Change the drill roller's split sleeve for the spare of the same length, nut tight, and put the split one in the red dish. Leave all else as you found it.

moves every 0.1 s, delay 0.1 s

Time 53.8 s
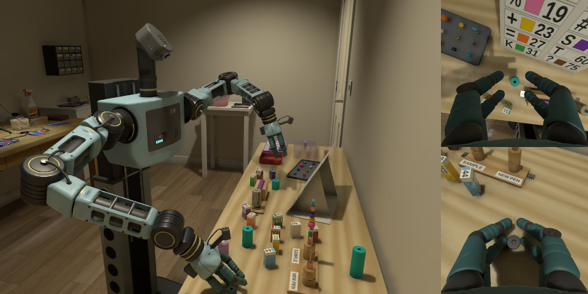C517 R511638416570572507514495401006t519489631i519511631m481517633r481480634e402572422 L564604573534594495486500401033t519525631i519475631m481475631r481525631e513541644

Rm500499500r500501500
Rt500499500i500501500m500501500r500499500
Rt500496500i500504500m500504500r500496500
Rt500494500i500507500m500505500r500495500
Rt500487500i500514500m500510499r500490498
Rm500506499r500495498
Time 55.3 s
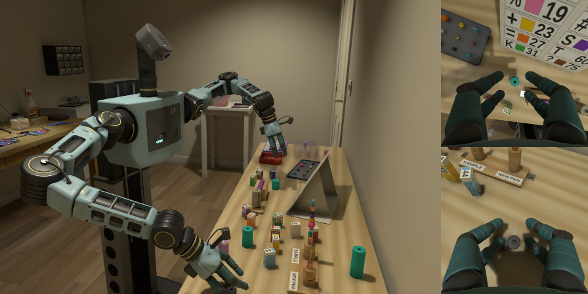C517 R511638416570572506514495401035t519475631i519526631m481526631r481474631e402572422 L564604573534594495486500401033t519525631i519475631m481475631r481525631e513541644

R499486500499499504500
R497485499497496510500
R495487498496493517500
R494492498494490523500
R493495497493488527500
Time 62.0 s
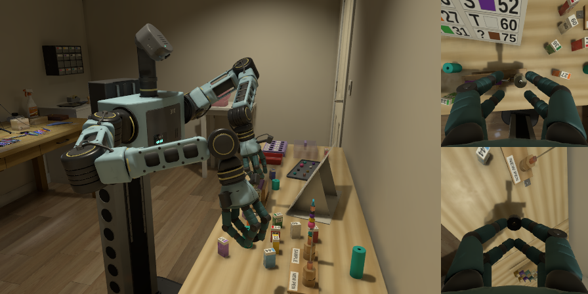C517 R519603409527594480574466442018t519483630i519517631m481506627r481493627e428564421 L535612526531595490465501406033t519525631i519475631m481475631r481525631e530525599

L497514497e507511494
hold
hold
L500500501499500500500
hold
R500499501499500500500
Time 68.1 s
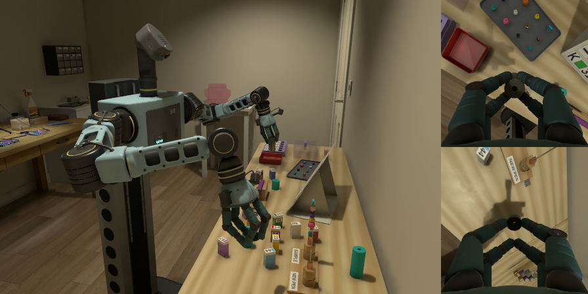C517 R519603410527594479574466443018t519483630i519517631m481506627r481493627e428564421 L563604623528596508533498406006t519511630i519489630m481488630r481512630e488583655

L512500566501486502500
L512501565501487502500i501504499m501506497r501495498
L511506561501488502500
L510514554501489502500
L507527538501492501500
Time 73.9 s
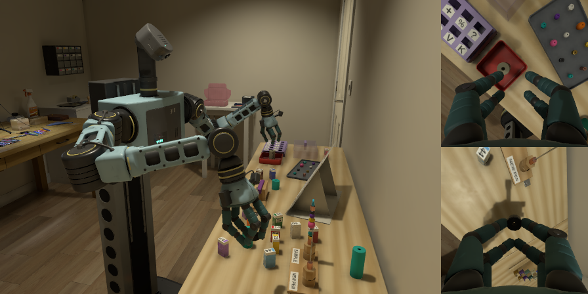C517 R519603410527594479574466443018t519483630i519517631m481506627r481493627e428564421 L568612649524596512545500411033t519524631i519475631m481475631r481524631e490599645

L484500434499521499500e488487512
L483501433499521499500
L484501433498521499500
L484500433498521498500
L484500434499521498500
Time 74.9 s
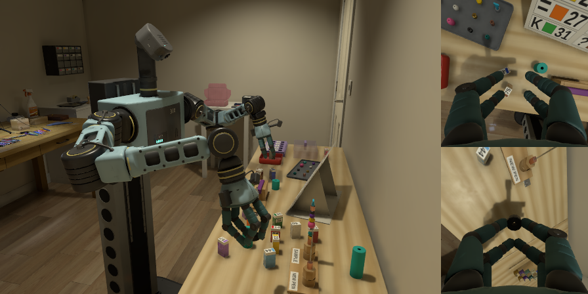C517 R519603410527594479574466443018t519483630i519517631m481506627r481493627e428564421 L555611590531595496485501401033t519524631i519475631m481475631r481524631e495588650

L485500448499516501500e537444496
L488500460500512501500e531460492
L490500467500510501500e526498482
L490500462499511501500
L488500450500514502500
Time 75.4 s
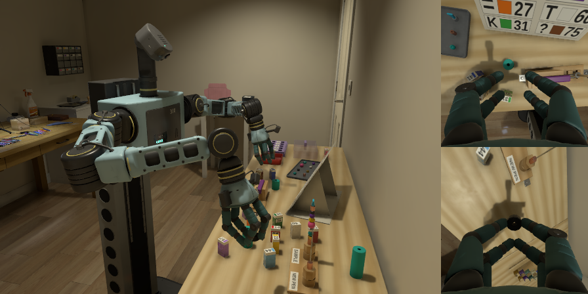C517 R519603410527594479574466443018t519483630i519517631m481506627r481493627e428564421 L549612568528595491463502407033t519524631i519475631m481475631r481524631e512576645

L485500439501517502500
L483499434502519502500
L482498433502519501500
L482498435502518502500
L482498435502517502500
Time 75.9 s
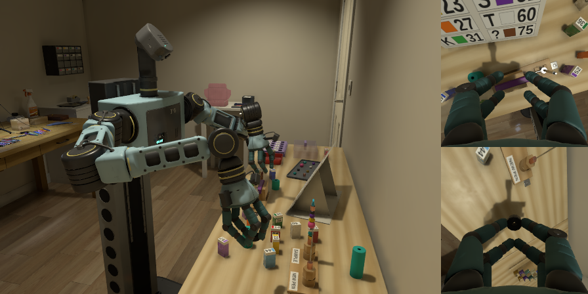C517 R519603410527594479574466443018t519483630i519517631m481506627r481493627e428564421 L543612540522597487439503421033t519524631i519475631m481475631r481524631e526592615

L482499436502517503500e513506432
L482500436503517503500e509501434
L482500436503518503500e507492438
L482500435502518503500e509478443
L482499435502517504500e509466447
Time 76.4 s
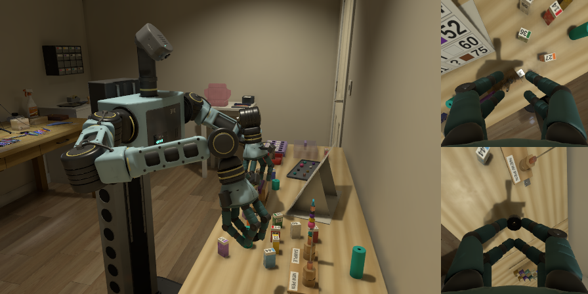C517 R519603409527594479574466443018t519483630i519517631m481506627r481493627e428564421 L535612511514598488420504440033t519524631i519475631m481475631r481524631e532590586

L482499436502516504500e507458449
L483499437502516504500e500458447
L484500437502517504500e490466444
L484499436502517504500
L484504440501515504500
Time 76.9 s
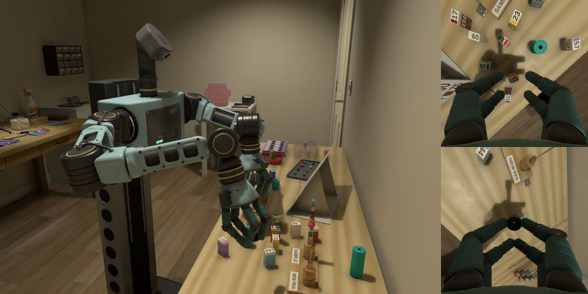C517 R519603409527594479574466443018t519483630i519517631m481506627r481493627e428564421 L527612482506600492407503463033t519524631i519475631m481475631r481524631e530574561

L485512448501513504500
L489520463500510503500
L494525480
L498522493
L500514500
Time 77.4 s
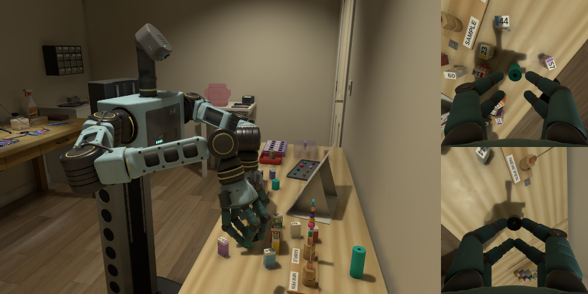C517 R518603409527594479574466443018t519483630i519517631m481506627r481493627e428564421 L523619466502600494403500476033t519524631i519475631m481475631r481524631e520572546

hold
L500501501
hold
hold
L499508502t500499500i500501500m500502500r500499500
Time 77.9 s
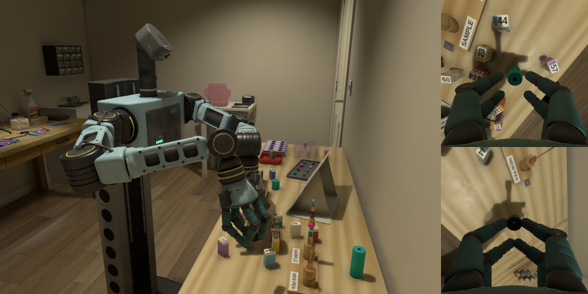C517 R518603409527594479574466443018t519483630i519517631m481506627r481493627e428564421 L523621466502600493403500476033t519524631i519475631m481475631r481524631e520573547

L499517502t500496499i500507499m500507499r500493499
L499522502t499500500i500501500m500501500r500499500
L499521502t500496500i500506499m500505499r500494499
L499519502t500500501i500501500m500501500r500499500
L499517502t500496499i500505499m500506499r500494499
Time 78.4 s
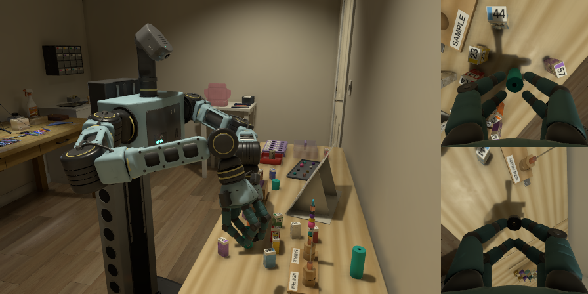C517 R519603409527594479574466443018t519483630i519517631m481506627r481493627e428564421 L523628467501600493403500476026t519521630i519480630m481479630r481520630e519576547

Ri500484494 L499511502t500499500i500501500m500501500r500499500
Lt500501500i500498501m500498501r500502501
Lt500502501
Lr500503501
hold
hold
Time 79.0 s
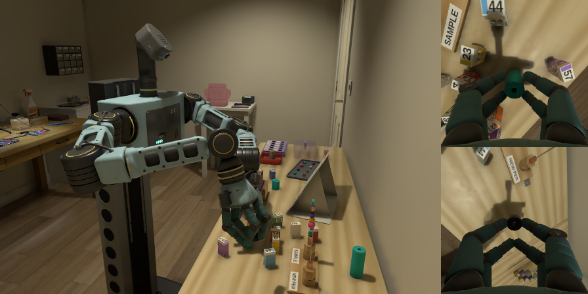C517 R519603409527594479574466443018t519483630i519517631m481506627r481493627e428564421 L523632467501600493403500476027t519522631i519479631m481479631r481521631e519578547

hold
L500500502
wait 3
Lt500495500i500504500m500505500r500495500
hold
Lt500495500i500504500
L500499502t500495500i500504500m500505500r500495500
Lt500495500i500504500m500504500r500495500
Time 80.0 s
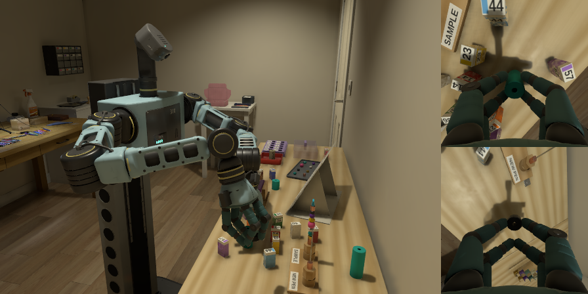C517 R519603409527594479574466443018t519483630i519517631m481506627r481493627e428564421 L523632467501600493403500476018t519516631i519483631m481484631r481517631e519578548

Lt500495500i500504500m500505500r500495500
Lt500495500i500504500m500505500r500495500
Lt500499500i500504500m500499500r500495500
Lt500499500i500501500m500501500r500499500
Lt500496498i500505498m500507497r500495497
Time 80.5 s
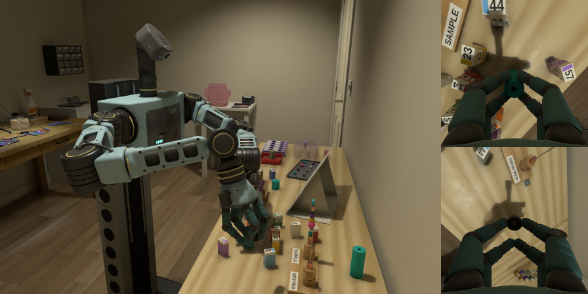C517 R519603409527594479574466443018t519483630i519517631m481506627r481493627e428564421 L523632467501600493403500476009t519512632i519487631m481487631r481511631e519578548

L499498502t500494497i500508496m500511496r500493496
L499489503
L500477504i500507497m500507497
L500463505499501499500i500506498r500494498
L501454507
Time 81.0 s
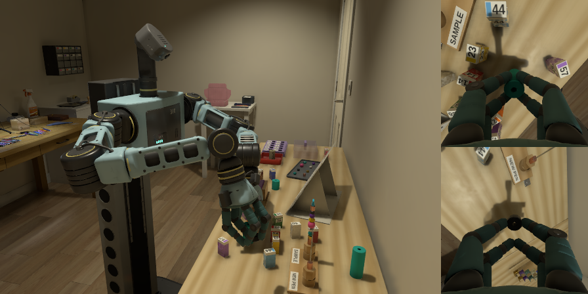C517 R519603409527594479574466443018t519483630i519517631m481506627r481493627e428564421 L523628467501600493403500476005t519510630i519489630m481489630r481510630e520577548

L501449511500499500500e508483506
L501451518499496500500e511488510
L504462532498491499500e519496525
L506475547497486498500e527499541
L508487559497482499500e530500554
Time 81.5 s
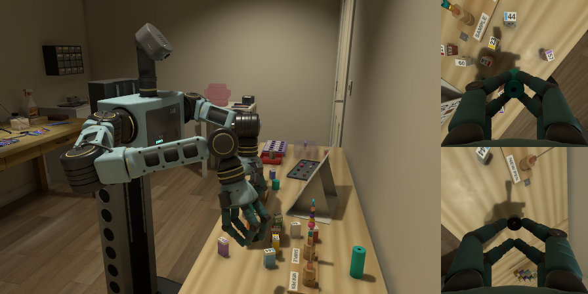C517 R518603409527594479574466443018t519483630i519517631m481506627r481493627e428564421 L524608475504599490405501470005t519510630i519488630m481489630r481510630e526571553

L508495565497480499500e527502561
L508499566498479500500e522497561
L508501566500478501500e516497560
L508501565502478503500e511495558
L508501565504479504500e507490557
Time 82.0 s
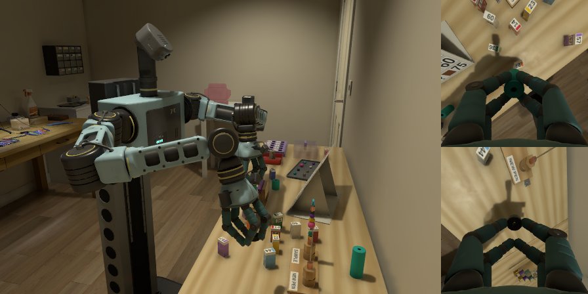C517 R519603409527594479574466443018t519483630i519517631m481506627r481493627e428564421 L528606505508599488420499440005t519510630i519488630m481489630r481510630e538570585

L508501563505480504500
L508501558505481504500
L506504544504485504500
L504507529503490503500
L502507515
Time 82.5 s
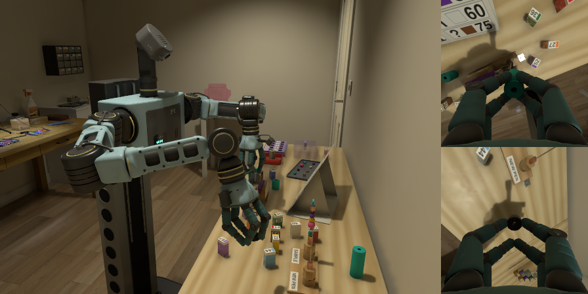C517 R519603410527594479574466443018t519483630i519517631m481506627r481493627e428564421 L531607527505600495438499422005t519510630i519488630m481489630r481510630e538569604

L500503507
L499501503501499500500
hold
hold
L500499500
L501500499
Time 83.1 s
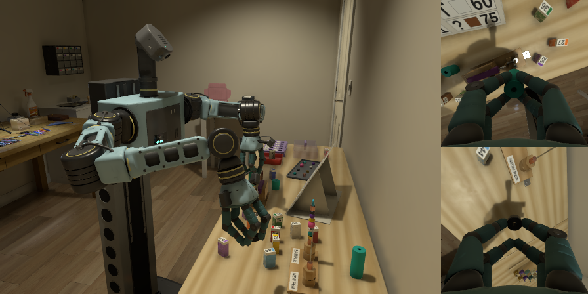C517 R519603410527594479574466443018t519483630i519517631m481506627r481493627e428564421 L532608529505600496439500421005t519510630i519488630m481489630r481510630e537569605

L503500497
L504500496
L504500496
L504500496500500499500
L504500497
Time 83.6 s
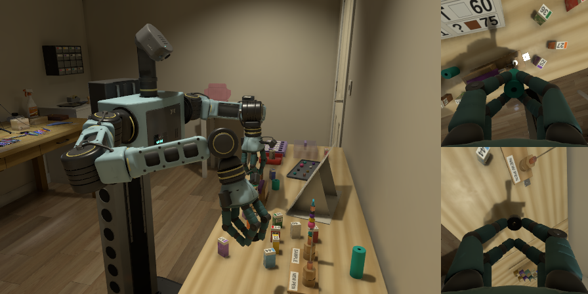C517 R519603410527594479574466443018t519483630i519517631m481506627r481493627e428564421 L533608527505600496439500421005t519510630i519488630m481489630r481510630e538569604

L504500497
L504501497
L503503498
L501505499
L500506500
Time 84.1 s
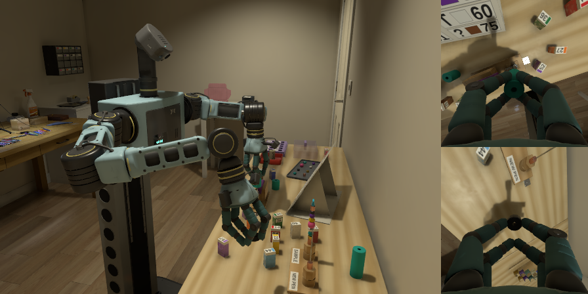C517 R519603410527594479574466443018t519483630i519517631m481506627r481493627e428564421 L535609525505600497439500421005t519510630i519488630m481489630r481510630e538569602

L499506501
hold
Lt499497499i501506497m501507497r501494497
hold
hold
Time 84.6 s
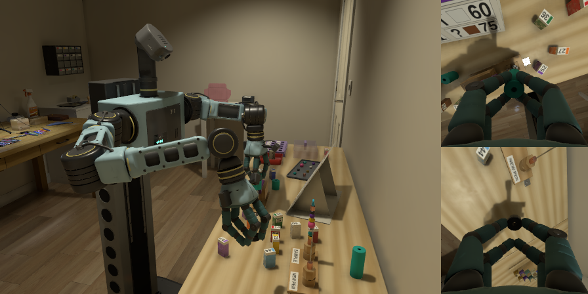C517 R519603410527594479574466443018t519483630i519517631m481506627r481493627e428564421 L535611525505600497439501421005t519510630i519488630m481489630r481510630e538570603

L499508501
L499518501
L499526501
L500528501
L500526501
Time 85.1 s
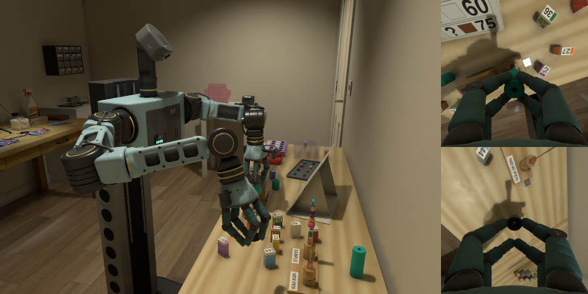C517 R519603410527594479574466443018t519483630i519517631m481506627r481493627e428564421 L535616525505600497439501421005t519510630i519489630m481489630r481510630e537572603

L499523501
L499518501
L499513501
L499507501
hold
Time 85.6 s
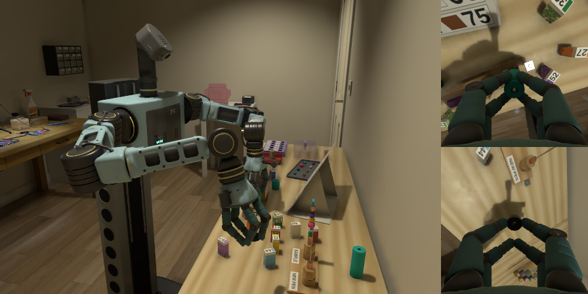C517 R519603410527594479574466443018t519483630i519517631m481506627r481493627e428564421 L535626525505600497439501421005t519510630i519489630m481490630r481510630e536576604

Li501506498m501507497r501494498
hold
hold
L500500501t500498500i500503499m500503499r500497499
Lt500499500i500500499m500499500r500500499
Lt500502500i500498500m500498500r500502500
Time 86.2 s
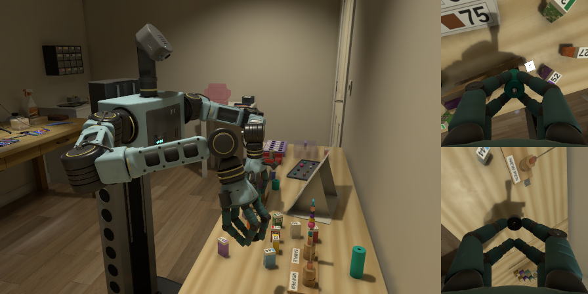C517 R519603410527594479574466443018t519483630i519517631m481506627r481493627e428564421 L535627525505600496439500421006t519511631i519488630m481489630r481510630e536576604

Lt500504500i500496500m500496500r500504500
Lt500512500i500489500m500489500r500511500
Lt500515499i500485500m500486500r500515500
Lt500511500i500491501m500490501r500511501
Lt500504500m500495500r500505501
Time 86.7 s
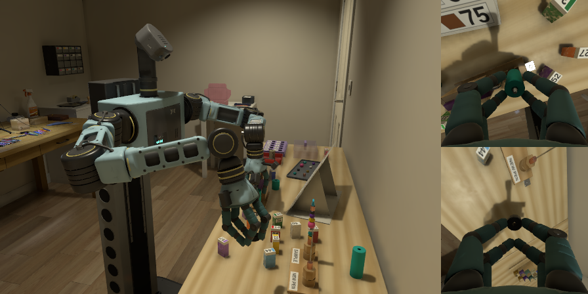C517 R519603410527594479574466443018t519483630i519517631m481506627r481493627e428564421 L535627525505600496439500421031t519524630i519476630m481478631r481522630e536576604

Li500500501
hold
L499494501
L499484501
L500474502
L501466504
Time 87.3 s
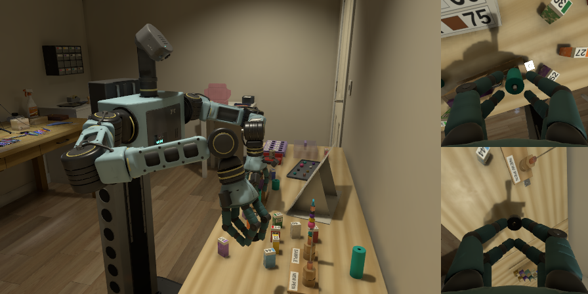C517 R519603410527594479574466443018t519483630i519517631m481506627r481493627e428564421 L535623525505600496439500421034t519525631i519475631m481475631r481525631e537574604

L505465511500497498500
L513469523499494497500
R500499507500498500500 L521477536498490495500
R502500518500495501500 L526484546498488494500
R505500532500491503500e510498502 L529489551497486494500
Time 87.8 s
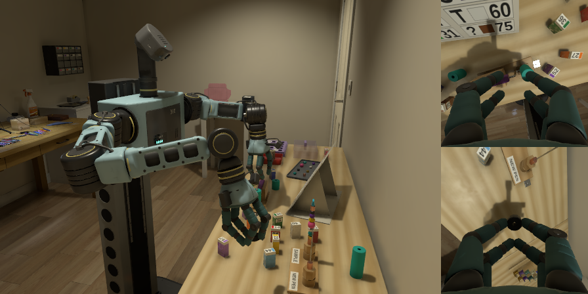C517 R519603411527594480575466444018t519483630i519517631m481506627r481493627e428564421 L541611534510599495446501416034t519525631i519475631m481475631r481525631e536570610

R507501546500487504500e515496503 L531491553498486493500
R509501556501483505500e521498505 L531491554498485493500
R510502561501481506500 L531491554498485493500
R510502563501480506500 L531491553497485493500
R510502564500480506500 L531491552498486493500
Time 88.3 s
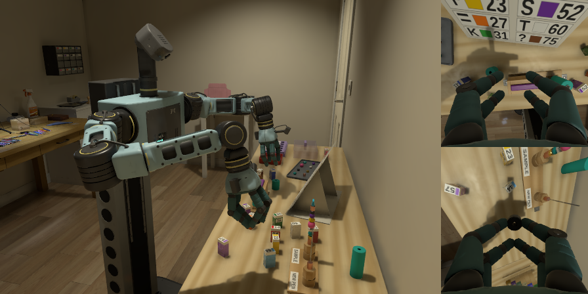C517 R523604435524596487590473465018t519483630i519517631m481506627r481493627e437564423 L556607559522597494468502405034t519525631i519475631m481475631r481525631e524564636

R510502564500480506500 L530491551498486493500
R510502563501481506500 L529491550498486493500
R510503563501481506500 L525492544498488493500
R510503563501481506500 L519494534499491495500
R510502563501480506500 L512496522499494496500
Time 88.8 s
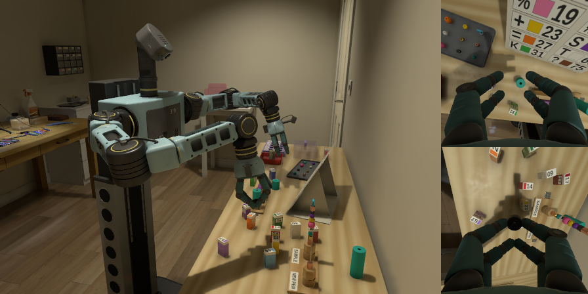C517 R528605461518598492598481490018t519483630i519517631m481506627r481493627e449564428 L568603579532595496486500401034t519525631i519475631m481475631r481525631e514560646

R510502563501480506500
R509502563501480506500 L501498503
R509502563501481506500
R509502563501481506500
R510502563501481505500i500482493
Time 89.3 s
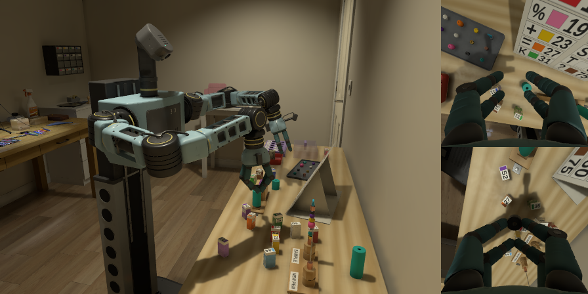C517 R532606489510600497598491520018t519483630i519517631m481506627r481493627e466564442 L571603583534594496490500401034t519525631i519475631m481475631r481525631e510559649

R509502562501480505500
R509502561501481505500
R508505554501483504500
R506511543501487503500
R504516528501491502500
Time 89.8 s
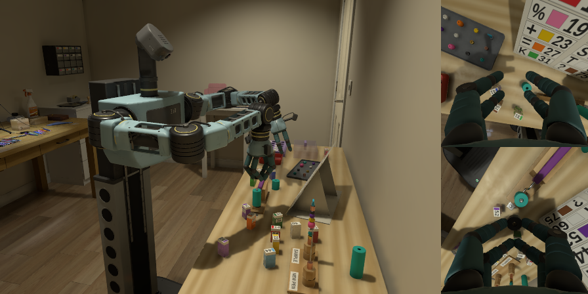C517 R537608516501600500589499546018t519483630i519517631m481506627r481493627e479562462 L571603583534594496490500401034t519525631i519475631m481475631r481525631e510559649

R501520514
R499518504500498500500
hold
hold
hold
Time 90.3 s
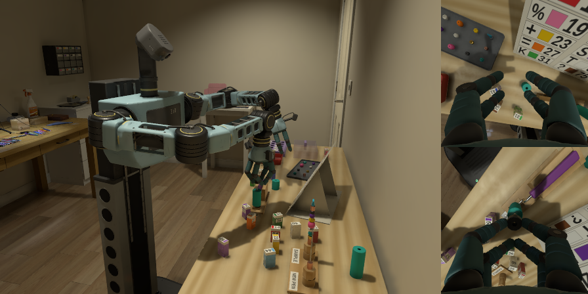C517 R538615521500600500586500552018t519483630i519517631m481506627r481493627e481565469 L571603583534594496490500401034t519525631i519475631m481475631r481525631e511559649

R499500500
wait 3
R498499499
R498499498 L498499498
hold
hold
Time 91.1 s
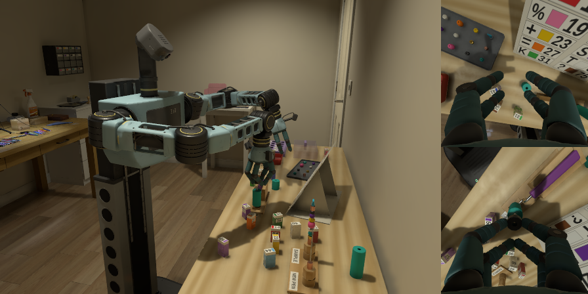C517 R538615521500600500586500551018t519483630i519517631m481506627r481493627e481565469 L571603582534594496490500401034t519525631i519475631m481475631r481525631e511559649

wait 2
R498500500
R498502500
R499504501
R499505501
R499505501500500499500
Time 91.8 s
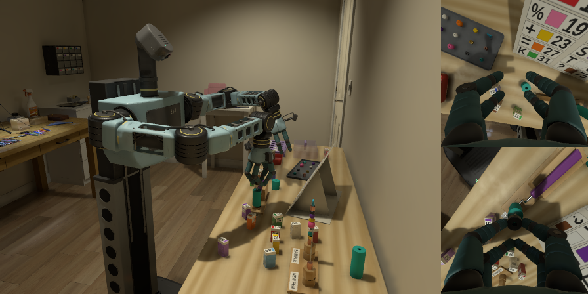C517 R538616521500600500586500551018t519483630i519517631m481506627r481493627e481566469 L571603582534594496490500401034t519525631i519475631m481475631r481525631e511559648

R499505501
R499505500
R498505500
R498505500
R498505499
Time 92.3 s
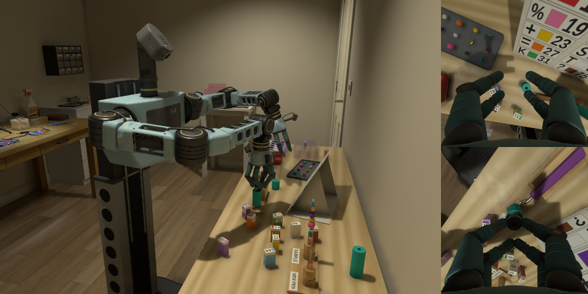C517 R538619521500600500586500551018t519483630i519517631m481506627r481493627e481567469 L571603582534594496490500401034t519525631i519475631m481475631r481525631e511559648

R499505499
R499506499
R499505500
hold
R499498500
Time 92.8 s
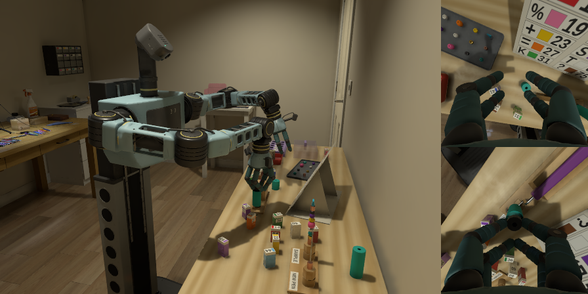C517 R538621521500600500586500551018t519483630i519517631m481506627r481493627e481568469 L571603582534594496490500401034t519525631i519475631m481475631r481525631e511559648

R499498500
hold
hold
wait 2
R497499500500506500500
R496500500500512500500
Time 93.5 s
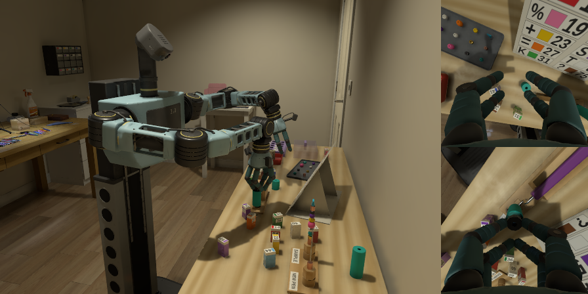C517 R538620521500600500586500551018t519483630i519517631m481506627r481493627e481568469 L571603582534594496490500401034t519525631i519475631m481475631r481525631e511559648

R495500499500521500500
R495500498500528500500
R493500499501536500500
R492500499501544500500
R490500500500554500500
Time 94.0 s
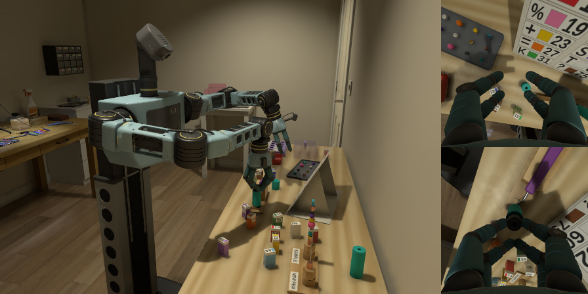C517 R536620521500600500599500514018t519483630i519517631m481506627r481493627e480569467 L571603582534594496490500401034t519525631i519475631m481475631r481525631e511559648

R490500502500562501500
R489500504500566501500
R490500506500568500500e499510502
R491500508500568500500
R493500509500569500500
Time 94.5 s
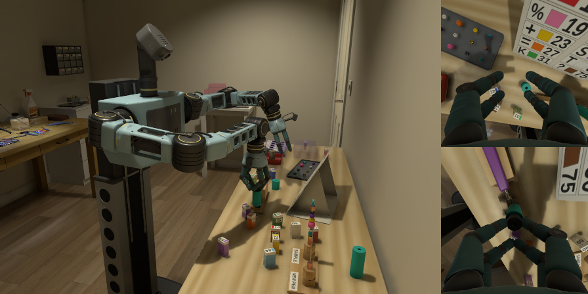C517 R532620522500600500576500435018t519483630i519517631m481506627r481493627e480570466 L571603582534594496490500401034t519525631i519475631m481475631r481525631e511559648

R495500510501569500500
R497500510500569500500
R499500510500569500500
R501500510500569500500
R504500509501569500500e502508514
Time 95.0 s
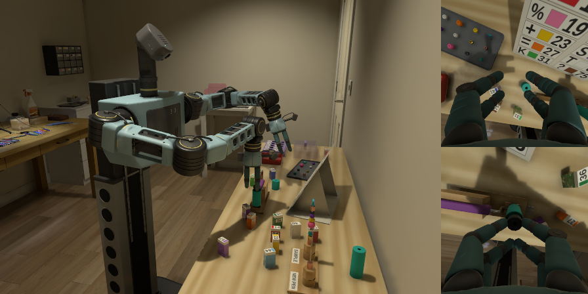C517 R531621526500600500471500404018t519483630i519518631m481506627r481493627e480574470 L571603582534594496490500401034t519525631i519475631m481475631r481525631e511559648

R505500508501568500500e502509515
R507500506501568500500e502508515
R508500505500568500500e503498512
R509500502500569500500e503495510
R509499500500569500500
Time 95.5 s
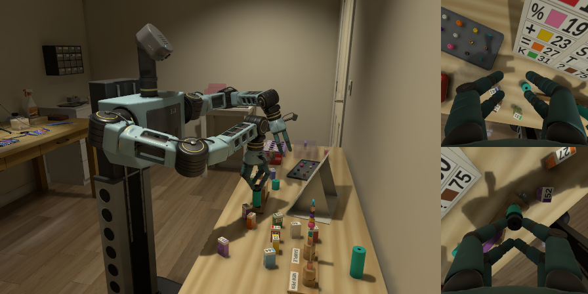C517 R534621529500600500403500478018t519483630i519518631m481506627r481493627e481575475 L571603582534594496490500401034t519525631i519475631m481475631r481525631e511559648

R509499498500569500500
R508500496500568500500
R507500494500568500500e501496502
R505500493500569500500
R504499491500569500500
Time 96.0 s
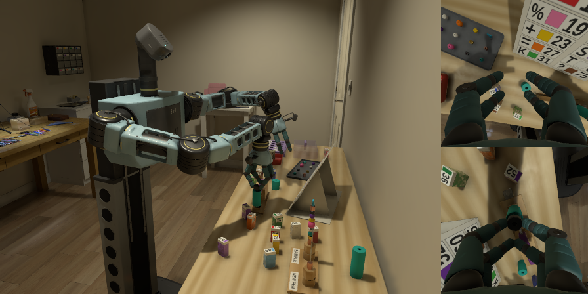C517 R539621528500600500432500573018t519483630i519517631m481506627r481493627e482574477 L571603582534594496490500401034t519525631i519475631m481475631r481525631e511559648

R502499490500569500500
R500500490500569500500
R498500490500567500500
R496500491500559500500
R496500493500548500500
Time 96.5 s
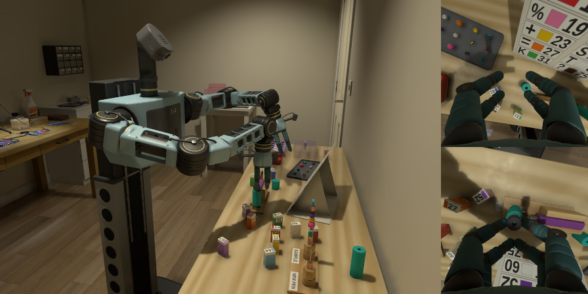C517 R540621524500600500529500596018t519483631i519517631m481506627r481493627e481577475 L571603582534594496490500401034t519525631i519475631m481475631r481525631e511559648

R497500496500530500500
hold
R498500500500505500500
hold
hold
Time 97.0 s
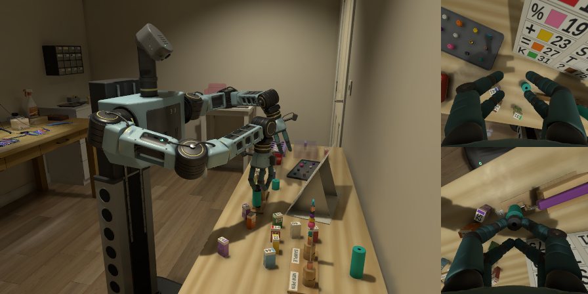C517 R539621522500600500560500580018t519483631i519517631m481506627r481493627e480578475 L571603582534594496490500401034t519525631i519475631m481475631r481525631e511559648

hold
R499500500t500508497i500487495m500496498r500504498
R499501500500497499500t500503500i500495499m500499500r500501500
R500501501500488499500t500499500i500501500m500501500r500499500
R501501503500476500500t500497500i500504500m500503500r500497500
R501502506500457500500t500496500i500505500m500505500r500495500
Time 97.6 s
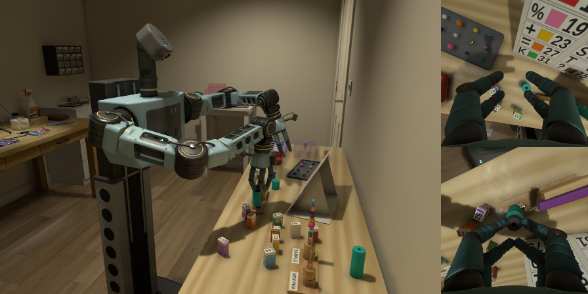C517 R539621523500600500554500584021t519481631i519518631m481507627r481492628e480578474 L571603582534594496490500401034t519525631i519475631m481475631r481525631e511559648

R501501509500442499500t500494500i500506500m500512502r500489502e503495508
R500500510500433499500i500504500m500513503r500488503
R498499511500430499500t500499500m500511503r500490503
R495499510500429499500m500507502r500493502
R492499509500429500500m500504501
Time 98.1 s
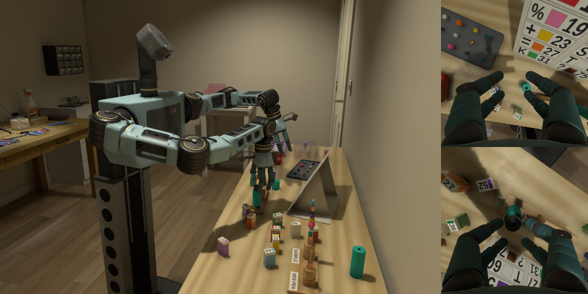C517 R540621527500600500467500594032t519475631i519524631m481520630r481479630e482575477 L571603582534594496490500401034t519525631i519475631m481475631r481525631e511559648

R491499507500429500500m500503501
R489499506500429500500
R488499504500429499500r500499500
R487499501500429499500
R487499499500429500500e499500493
